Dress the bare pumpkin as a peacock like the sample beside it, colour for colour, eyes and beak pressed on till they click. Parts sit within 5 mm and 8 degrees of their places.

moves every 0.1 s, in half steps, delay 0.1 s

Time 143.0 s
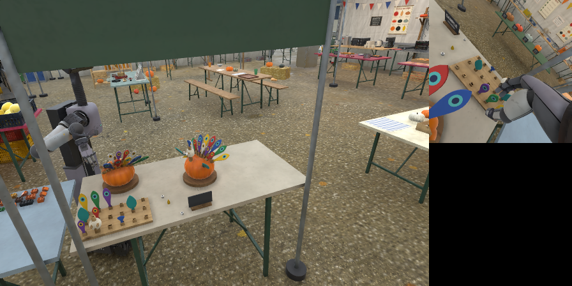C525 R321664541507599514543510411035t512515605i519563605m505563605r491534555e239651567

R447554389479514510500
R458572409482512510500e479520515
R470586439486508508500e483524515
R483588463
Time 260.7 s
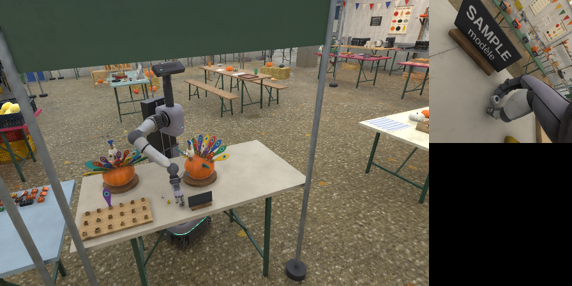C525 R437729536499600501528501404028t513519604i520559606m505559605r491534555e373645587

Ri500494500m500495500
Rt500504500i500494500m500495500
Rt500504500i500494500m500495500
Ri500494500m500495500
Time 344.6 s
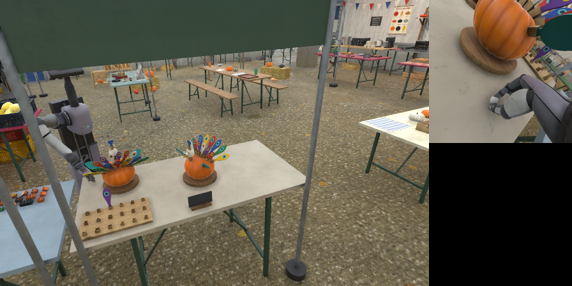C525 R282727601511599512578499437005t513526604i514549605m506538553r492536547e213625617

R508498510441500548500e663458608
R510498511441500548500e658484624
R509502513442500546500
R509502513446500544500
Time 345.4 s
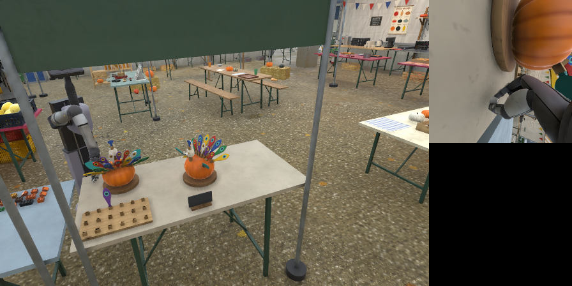C525 R283726602459576449578499437005t513526604i514549605m506538553r492536547e259623652

R502512504486500510500e507528493
R501512503e503520492
R501510503e502514494
R499506502499500502500t502510497
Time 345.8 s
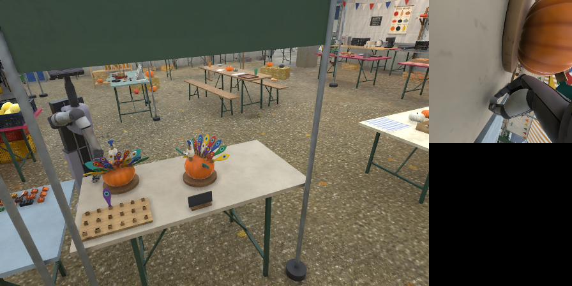C525 R283728602454569444578500437005t513526604i514549605m506538553r492536547e259627651

hold
hold
hold
R499500502t501507498i501493498
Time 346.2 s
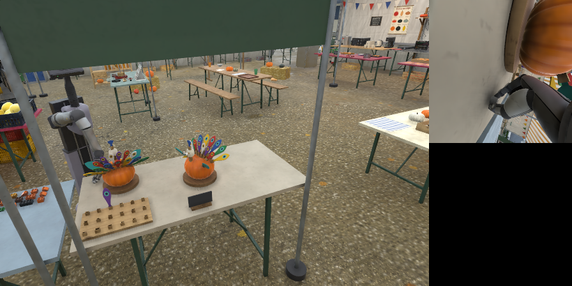C525 R283729602454568443578500437005t513526604i514549605m506538553r492536547e260628651

R499502502t500502499i500498499
Rt500499500i500501500
Rt500498500i500502500
Rt500497500i500503500
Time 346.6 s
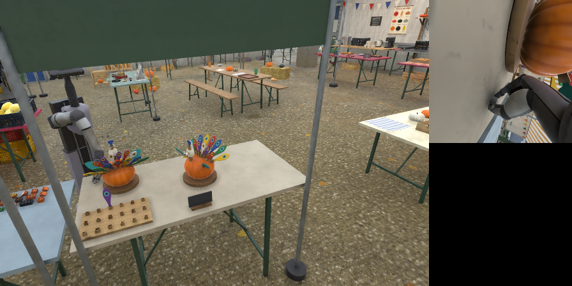C525 R283729602454568443578500437008t513525604i514551606m506538553r492536547e260628650

R501496503501500498500t500496500i500504500
R499488502502500497500t500492500i499510500m500498503r500499504
R500476500507500493500t500494500m500500505
R498472499516502486500m500500505r500499505
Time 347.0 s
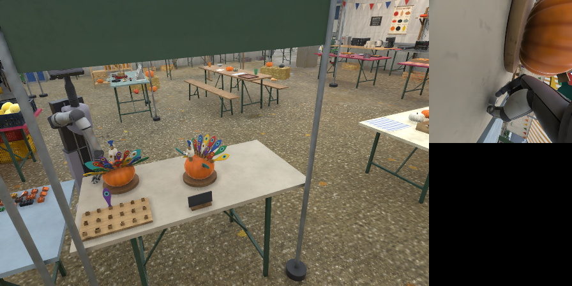C525 R283729602455569444578500437016t513519604i513558606m506537555r492535549e259627650

R497472498527504477500m499500505r500499504
R493476496537506467500m499499504r500499504
R492476495547506459500m500499503
R490476494552508455500m500500502
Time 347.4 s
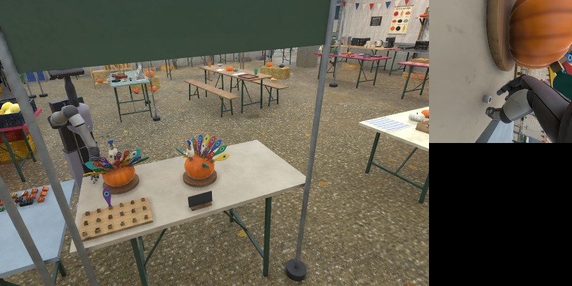C525 R283725602465584458576499435020t513517604i513562606m505536561r492534555e253620645

R490474494553508453500
R492478495549508456500
R492482497541506462500
R494486498530504472500
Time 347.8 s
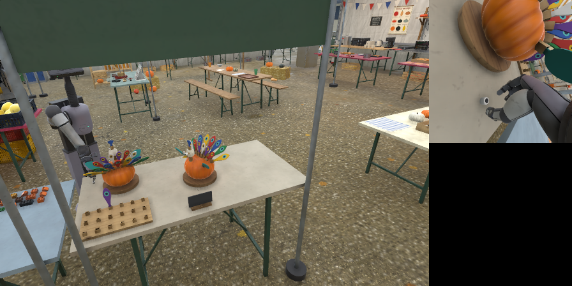C525 R282721601492599490572499431020t513517604i513562606m505537562r492534555e230614628

R496490500522502481500
hold
hold
hold
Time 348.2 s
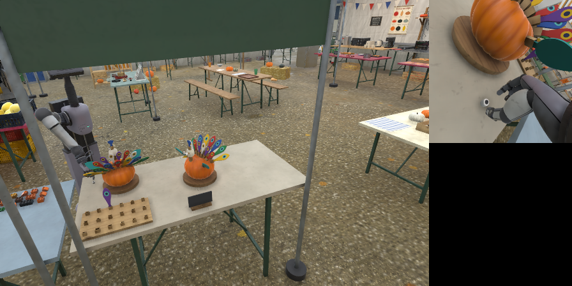C525 R281720601500600500572500430020t513517604i513562606m505537562r492534555e223615625

hold
Rt500499500i500501500m500500501
Rt500494501i501508501m500501509
Rt500484501i503517501m499510527
Rt500477499i504519499m499535539
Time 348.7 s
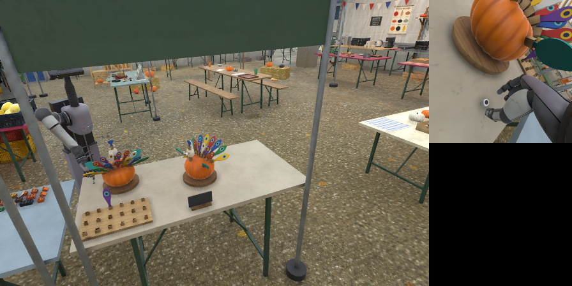C525 R281720601500600500572500430027t513513605i513567606m505537568r492534555e222615624

Rt500480498i505517498m500546532
Rt500487498i505511498m501541514
Rm501523502
hold
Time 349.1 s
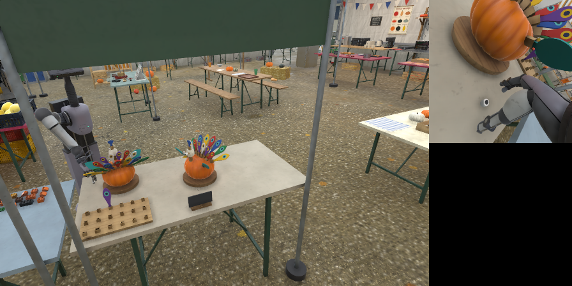C525 R281720601500600500572500430081t513490603i520589604m505586606r492534555e222615624

hold
R501500503t500508501i500492501m500491499
R502502501t500512501i500488501m500489500
R502506501t500515501i500488500m500488500
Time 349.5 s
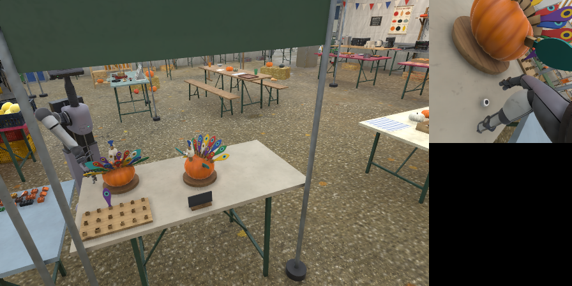C525 R281720601500600500572500430072t513496604i520581606m505581605r492534555e222615624

R501506503t500512500i500489500m500488500
R501508503t500512500i500489500m500488500
R501508503t500513500i500488500m500488500
R501508503t500508500i500492500
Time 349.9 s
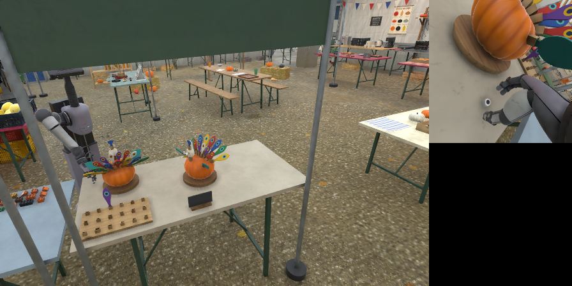C525 R282722601500600500572500430042t513512605i520566606m505567605r492534555e223616624

R501508503i500499500m500498500
R499508502i500496500m500497500
R500508500t500503500m500496500
R500508500m500497499
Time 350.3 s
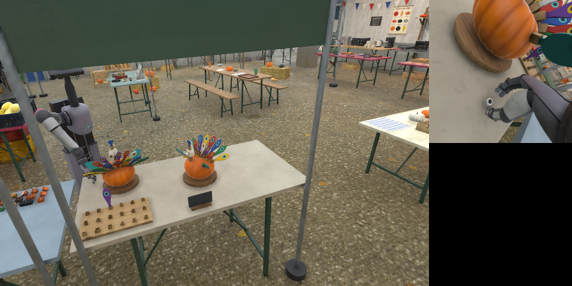C525 R281724601500600500572500430032t513517605i520561606m505561605r492534555e223618623

R502508501m500498500
R501510503t500503499i500498499m500498499
R501510503t500501500i500499500m501500500
R501510503i500501500
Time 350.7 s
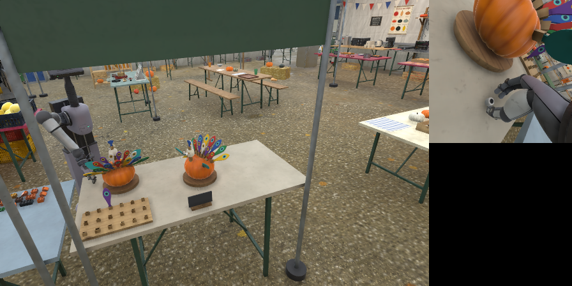C525 R282726601500600500572500430027t513520604i520558605m505559605r492534555e223620622

R501510503i500501500
R501510503
R501510503
R501508503
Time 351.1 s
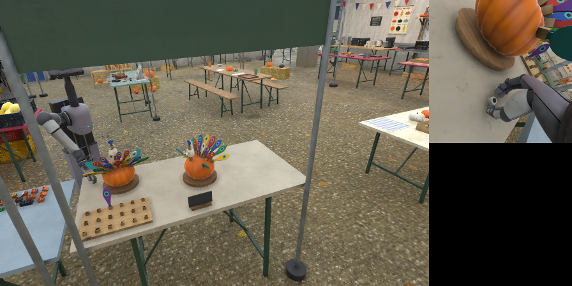C525 R282727601500600500572500430028t513519605i520559605m506560605r492534555e223621622

R501506503e493512493
R501504503e493510493
R501504503e496508495
Re499504497
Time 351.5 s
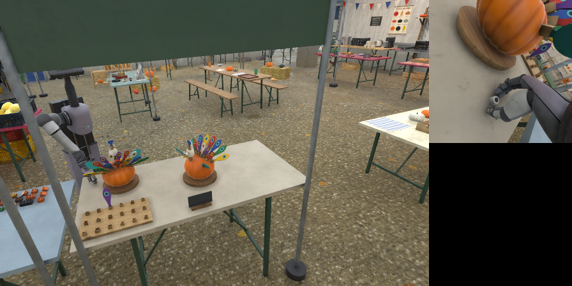C525 R282729601500600500572500430028t513519605i520559605m506560605r492534555e223623621

hold
hold
R500498500
hold
hold
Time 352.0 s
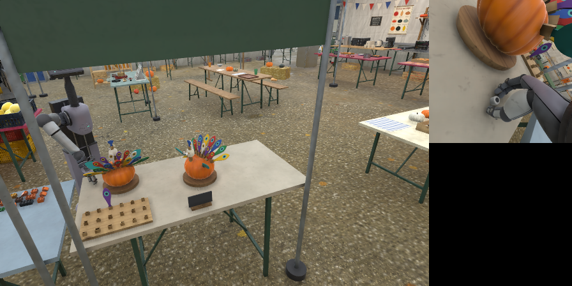C525 R282729601500600500572500430028t513519605i520559605m506560605r492534555e223623620

hold
R499498502t500505500i500497500m500496500
Ri500496500
Rt500505500i500496500m500496500
Rt500504500i500496500m500496500
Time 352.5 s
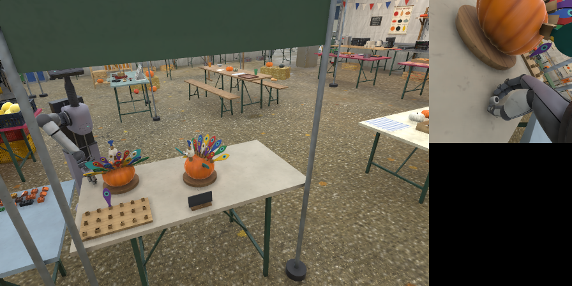C525 R282729601500600500572500430020t513524605i520556605m506556605r492534555e222623620

R499498502500502500500t500504500i500496500m500496500
Rt500504500i500496500m500496500
Rt500505500i500496500m500495500
Rt500505500i500495500m500495500
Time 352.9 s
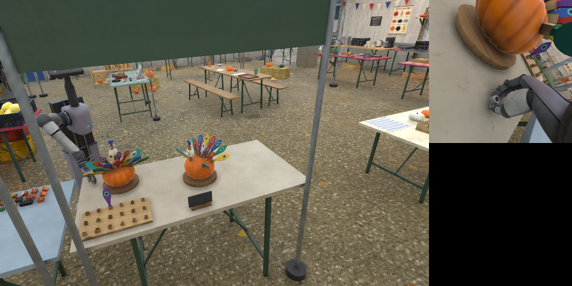C525 R281729601500600500571500430011t513528605i520552605m506551605r492534555e222623620

Rt500500499i500501500m500495500
Rt500505498i499498499m499499499
Rt501510496i499496498m499498498r500500498
Rt501512496i499494498
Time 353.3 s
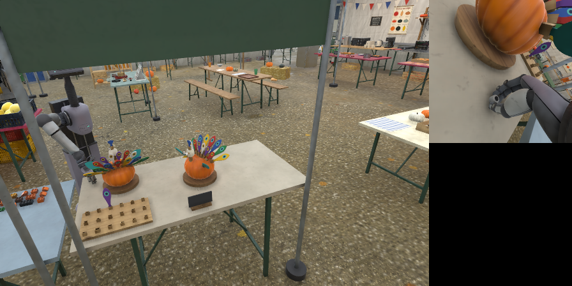C525 R281729601500600500571500430009t513529604i520552605m505548605r492534555e222623620

Rt501510497m500498499r500500497
Ri498493498
Rt502508498r500500498
Rr500500498
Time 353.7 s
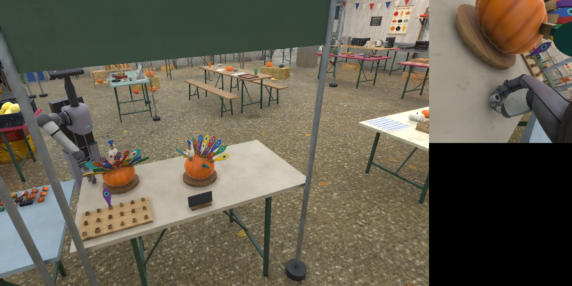C525 R281729601500600500571500430007t512531604i520552605m505548604r492534552e222623620

hold
R501496503r500500498
R500484504
R500466507498498499500t503508498r500501498
